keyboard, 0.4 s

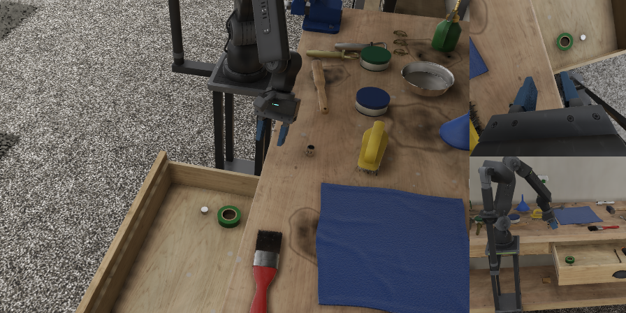R 89 782 895, -18 89 -42, -93 -2 37, 43. Camera 1009, 0 69 73, 100 0 0

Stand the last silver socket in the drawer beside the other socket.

> d79 r9 w11 i1 q14
